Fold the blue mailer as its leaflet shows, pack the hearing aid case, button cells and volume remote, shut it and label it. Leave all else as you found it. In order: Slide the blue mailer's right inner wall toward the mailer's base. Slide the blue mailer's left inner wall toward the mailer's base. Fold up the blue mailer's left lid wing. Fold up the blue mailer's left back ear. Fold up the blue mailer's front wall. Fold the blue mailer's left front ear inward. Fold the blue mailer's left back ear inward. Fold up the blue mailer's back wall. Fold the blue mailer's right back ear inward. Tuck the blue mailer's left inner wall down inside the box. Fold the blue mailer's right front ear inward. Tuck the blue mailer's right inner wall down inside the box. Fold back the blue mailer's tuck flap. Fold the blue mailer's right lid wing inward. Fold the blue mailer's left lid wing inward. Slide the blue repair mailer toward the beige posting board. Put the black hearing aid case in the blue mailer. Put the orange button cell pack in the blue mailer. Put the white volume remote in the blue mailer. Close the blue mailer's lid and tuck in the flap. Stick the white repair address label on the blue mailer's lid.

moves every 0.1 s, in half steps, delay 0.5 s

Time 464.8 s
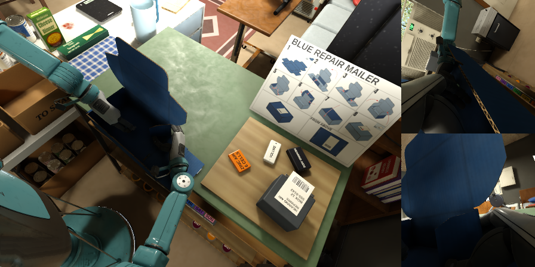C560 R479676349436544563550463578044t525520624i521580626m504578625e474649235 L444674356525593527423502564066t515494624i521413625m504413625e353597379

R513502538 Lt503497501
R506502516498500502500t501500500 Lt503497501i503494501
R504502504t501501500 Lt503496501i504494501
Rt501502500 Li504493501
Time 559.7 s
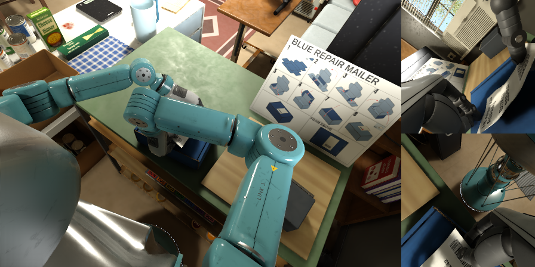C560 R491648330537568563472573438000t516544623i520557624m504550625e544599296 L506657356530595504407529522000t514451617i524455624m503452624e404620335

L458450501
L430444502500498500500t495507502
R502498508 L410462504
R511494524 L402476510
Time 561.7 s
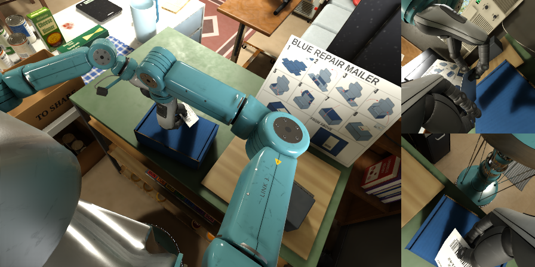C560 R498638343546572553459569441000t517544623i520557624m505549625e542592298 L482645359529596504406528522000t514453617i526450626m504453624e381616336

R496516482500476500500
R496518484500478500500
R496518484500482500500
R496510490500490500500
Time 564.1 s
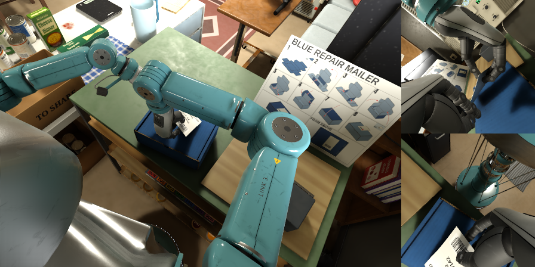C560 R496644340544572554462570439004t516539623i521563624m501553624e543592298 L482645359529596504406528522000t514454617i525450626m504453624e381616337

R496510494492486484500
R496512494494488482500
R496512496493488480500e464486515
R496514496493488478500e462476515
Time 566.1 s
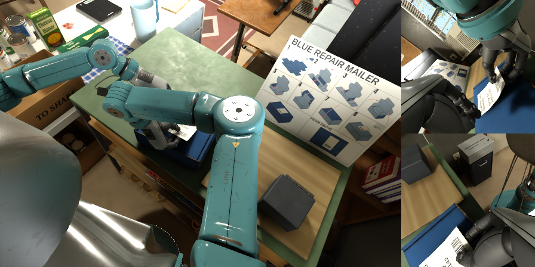C560 R493651336555561557508564423003t516539623i521562624m501553624e524590305 L483646358529596503407528522000t514454617i525450626m504453624e381616337

R498502500500498500500 L520534491
L510530496500500500500
R500500500 L504524498
Ri499500500 L500522500m500498501
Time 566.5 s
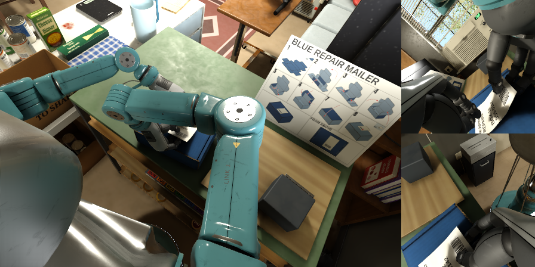C560 R493652336553561558511564424003t516539623i521562624m501553624e525590305 L497651353534593488412536532000t514453618i525450626m504453624e396620336

L498522500
Lt495505501
hold
Lm500497502
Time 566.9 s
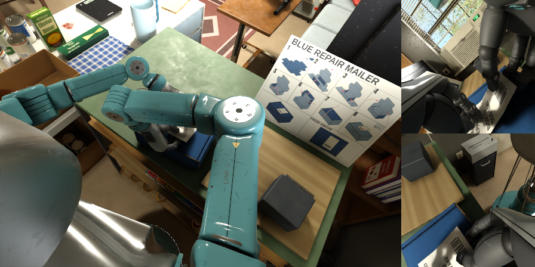C560 R493652336553561559512564424003t516539623i521562624m501553624e525590305 L501657352535593487414538533000t514453618i525450626m504453624e403622334

Ri501500500
R498500498
R498500494
R496500488
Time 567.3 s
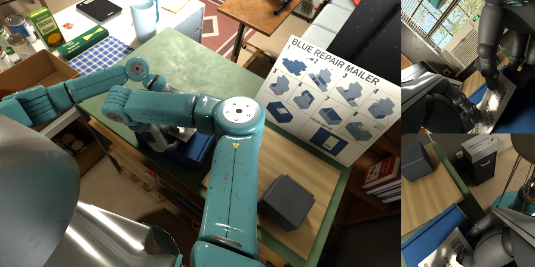C560 R493652335553561559512564424003t516539623i520562624m501553624e525590305 L501657352536592487414538533000t514454618i525450626m504453623e403623333

R494500486 Lt495505502m499497503
R494498486
hold
hold
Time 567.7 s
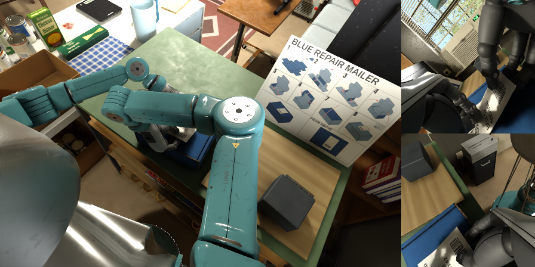C560 R493652335553561559512564424003t516539623i520562624m501553624e525590305 L501657352536592487414538533000t515454617i525450626m504453622e403623333

Rt500498500m501505500 L498520502t495505501
Rt500497501i500500501m501507501
Rt500496501m502506501
Ri500498501
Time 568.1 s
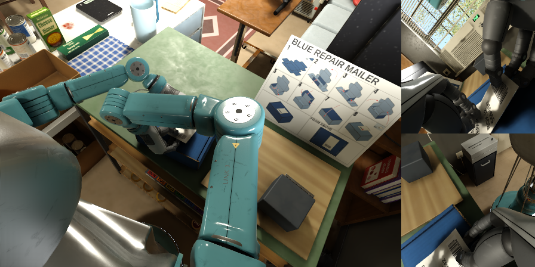C560 R492653334553561559512564424003t516539623i521562625m501553624e525590305 L501657352536592487414538533000t514454617i525450626m504453622e403623333

R500502504i500497500 Lt496505502
Rm501500500
hold
R502502502
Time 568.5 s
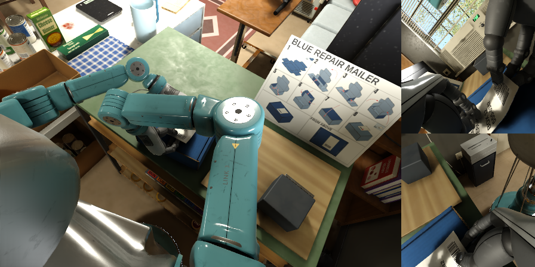C560 R492652333553561559512564424008t516537624i521562625m502558625e525590305 L501657352536592487414538533000t514454617i525451625m504453622e403623333

hold
Lm499496504
R500500500
R496500492e496492502
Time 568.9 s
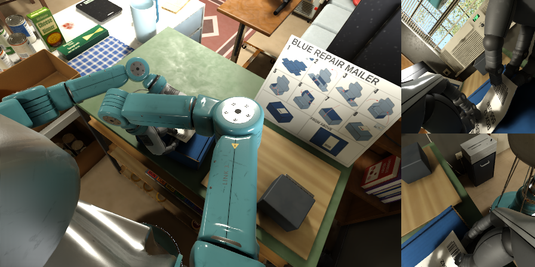C560 R491652333553561559512564424010t516535624i521560625m504560625e524590305 L501657352536592487414538533000t514455617i525451625m504453622e403623333

R492500482e490488504
R489500478 Lt496505501
R491498478
R489500476
R493496474t500496500i501503500m500502500
R505478462e510478500
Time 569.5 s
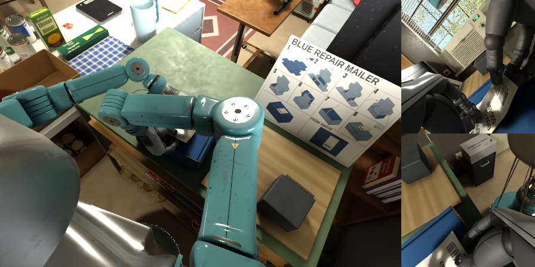C560 R491652332553561559512564424010t516535624i521560625m504560625e524590305 L501657352536592487414538533000t514455617i525451625m504454623e403623333

R525460453498500500500t500496500i500503500m500503500e526446497
R551450455492500502500t500496500i500503500m500504500e548420489
R575444462488500504500i500503500m500504500e575426474
R597438468484502506500t500496500i500505500m500505500e599430455
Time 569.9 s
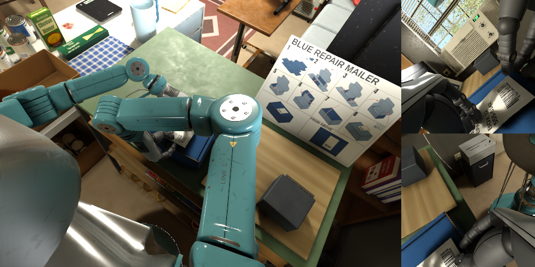C560 R489652327553561559512564424010t516535624i521560625m504560625e523589306 L501657352536592487414538533000t514455617i525451625m504454623e403623333

R609434471480502509500m500503500e614424435
R613432471478502511500t500495500i500505500m500505500e612438421 Li499500500
R603440473480500509500e598446415
R564464484488500504500 Li500501500
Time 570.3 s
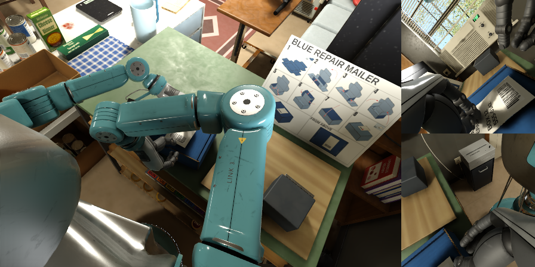C560 R493645318552562558512563423018t515530624i521563625m504563625e528579305 L501657352536592487414539533000t514455617i525451625m504454623e403623333

R524486497 Lm499495503
hold
hold
hold
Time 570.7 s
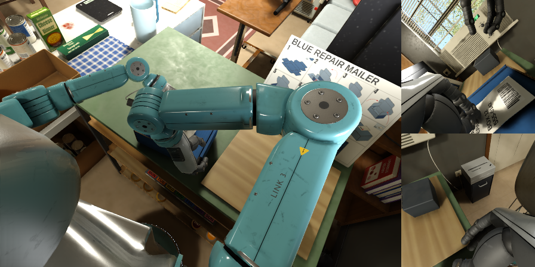C560 R511633311549571551508555417026t515526624i521568625m504568625e551565292 L501657352536592487414539533000t514455617i525451625m504454623e403623333

L496514504i499501500
L494510508t496504502
L498510516
L505510522
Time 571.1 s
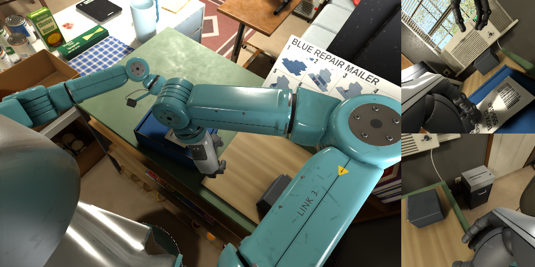C560 R522627308546576546507549413032t515523624i521571625m504571625e558561285 L501657352536592487414539533000t514455617i525451625m504453622e403623333

L509510524m500498502
L509510522
L504510516
hold
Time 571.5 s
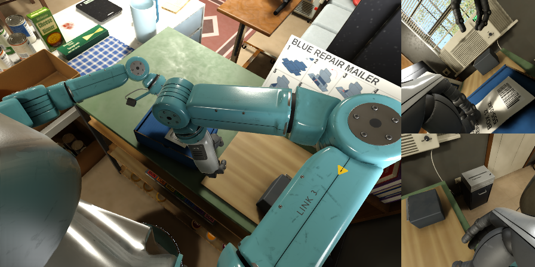C560 R522627308546575546507549413033t515523624i521571625m504571625e558561285 L501657352536592487414538533000t513457618i524452625m503452623e403623333

Li499500500
hold
hold
L492510490m500499501
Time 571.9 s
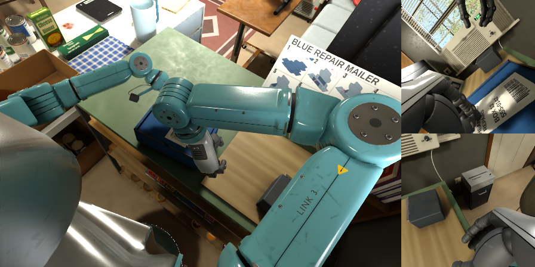C560 R522627308546575546507549413033t515523624i521571625m504571625e558561285 L503657356536592486414538533000t512458618i524453625m504451624e407621334

L485510476i500501499
L481510462e460514497
L479510459t499500501
L477510457m500501500
L477510457t502488497i499505498m501505498
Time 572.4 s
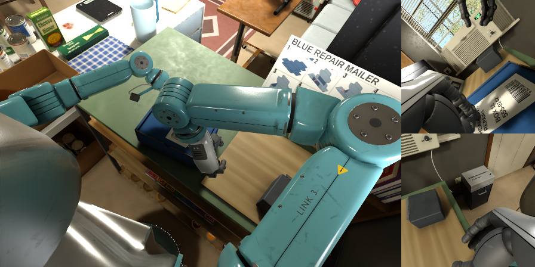C560 R522627308546575546507549413033t515523624i521571625m504571625e558561285 L503657356536592487414538533000t512458618i523453625m504451624e408621334

L479510457t504477491i498512494m501509495
L479510455t506473488i497515492m501511494
L477510457
L479510459t507477489
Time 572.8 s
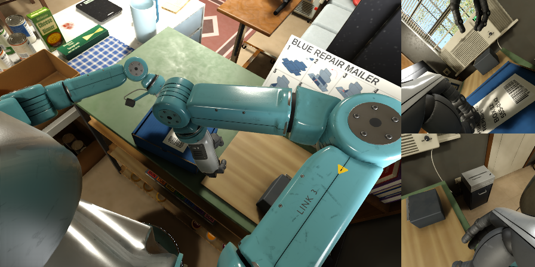C560 R522627308546576546507549413033t515523624i521571625m504571625e558561285 L500657351536593488414538533000t510459619i522456623m503449625e401623334

L485512472t507477489
L494510486t508478489
L496488496t508478489i499511493m504513494
L494462498t507478489i500509495
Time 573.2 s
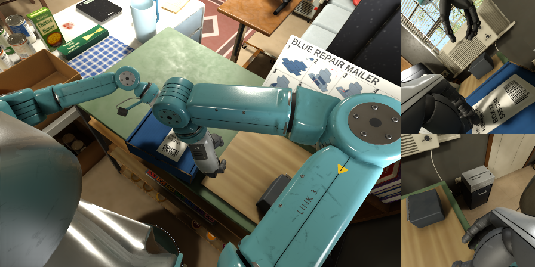C560 R522627308546576546507549413033t515523624i521571625m504571625e558561285 L496657342536592488414538533000t509453619i520459622m501448625e393626332

R500500500 L488446504t506486493i501502499m503509495
L476450509t503500500i502494502m502504497e478472517
L464462515t502515503i503484504m502493499
L458470519t501511503i502488504m501499500
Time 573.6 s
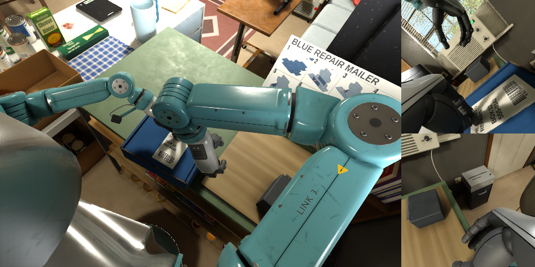C560 R522627308546576546507549413033t515523624i521571625m504571625e558561285 L493657337536592488414538533000t510451620i520460622m501448625e389627331

L454474519t501515503i502487503m501495500
L452474519t501507501i501494501
L454474519t501509501i500490501m501492500
L454474519t501503501i499496500m500497500
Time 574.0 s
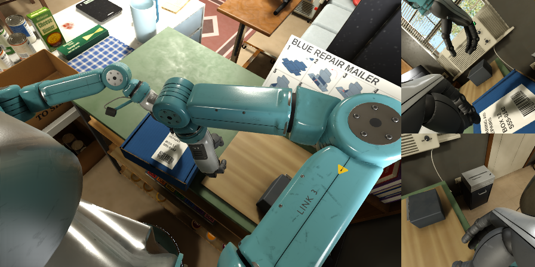C560 R522627308546576546507549413033t515523624i521571625m504571625e558561285 L490648338535593487413537533000t511451620i522458623m502447626e386623334

L454472519t501506501i499493499m500494500
Rt500497500i500503500m500502500 L454474519t501502501i498498499m500498500
L455474521t501507501i499493500m500493500
Rt500497500m500502500 L454474519t501502500i499498500m500498500
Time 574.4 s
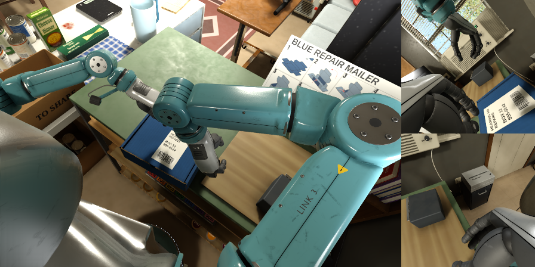C560 R522627308546576546507549413033t515523624i521571625m504571625e558561285 L481642342535593487413538533008t512465623i524443626m503441626e379619334

Rt500495500i500505500m500505500 L454474519t501506500i499494500m500494500
L454474519t501508500i499492500m500493500
L454476519t501507500
Rt500498500 L458476517
